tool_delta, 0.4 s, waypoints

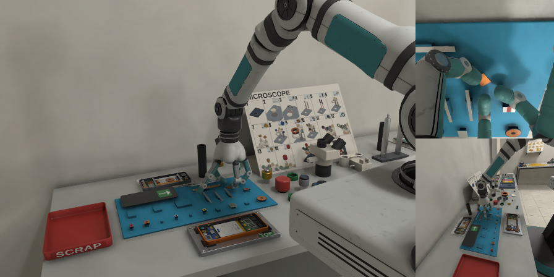R 53 486 1016, -1 100 -3, 82 -1 -58, 24, tips 0 -20 133, 113 -36 129, 12 16 133, -12 16 133, -112 -37 129. Base. Camera 501, -1 31 95, 100 4 0

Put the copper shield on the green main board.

R499499509501500498499t500499500i500500500m500500500r500500500l500500500
